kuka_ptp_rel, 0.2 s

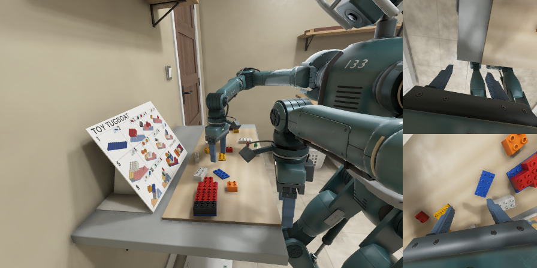R joints 90 39 -100 104 -93 80 -88, 448 -145 68, 1 1 -100, 44 90 1, 76. L joints 86 58 -93 138 -96 88 -112, 302 193 92, 0 1 -100, -21 -98 -1, 76. Torso joints 375. Base. Camera 437 571 401, 9 -94 -32, -99 -7 -7

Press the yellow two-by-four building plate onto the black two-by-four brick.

R: PTP_REL {A1 -0.89, A2 8.23, A3 -1.75, A4 2.81, A5 -1.99, A6 -2.07, A7 -18.00}
L: PTP_REL {A1 -0.20, A2 0.02, A3 -0.17, A4 -0.09, A5 -0.29, A6 -0.17, A7 -0.09}
SET_torso({t1 1.5})
